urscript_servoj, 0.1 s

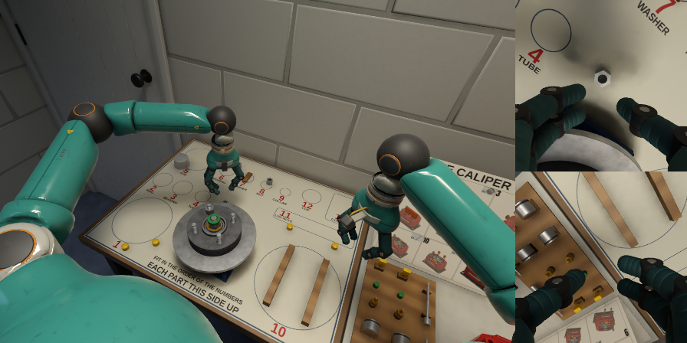R joints 106 86 -46 116 112 -109 5, 424 -266 210, -1 0 -100, 55 84 -1, 28, tips 0 -23 145, 12 22 146, -12 22 146. L joints 119 58 -80 93 -79 88 8, 540 125 91, -1 0 -100, 59 -81 -1, 27, tips 0 23 145, 12 -21 146, -12 -21 146. Torso joints 373. Base. Camera 24 -195 710, 68 28 -67, 42 -91 5
servoj([1.8483, 1.4935, -0.8034, 2.0272, 1.9463, -1.9061, 0.0837]) # right
rq_move(199) # right
set_thumb([0.000, -0.023, 0.145]) # right
set_index([0.012, 0.022, 0.146]) # right
set_middle([-0.012, 0.022, 0.146]) # right
servoj([2.0799, 1.0048, -1.4026, 1.6313, -1.3867, 1.5406, 0.1375]) # left
rq_move(201) # left
set_thumb([0.000, 0.023, 0.145]) # left
set_index([0.012, -0.021, 0.146]) # left
set_middle([-0.012, -0.021, 0.146]) # left
set_torso([0.373])
set_base([0.000, 0.000, 0.0000])

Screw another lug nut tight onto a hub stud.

rq_move(198) # right
set_thumb([0.000, -0.022, 0.145]) # right
servoj([2.0479, 1.0009, -1.4127, 1.6449, -1.4199, 1.5042, 0.1485]) # left
set_thumb([0.000, 0.022, 0.145]) # left
set_index([0.012, -0.021, 0.147]) # left
set_middle([-0.012, -0.022, 0.146]) # left
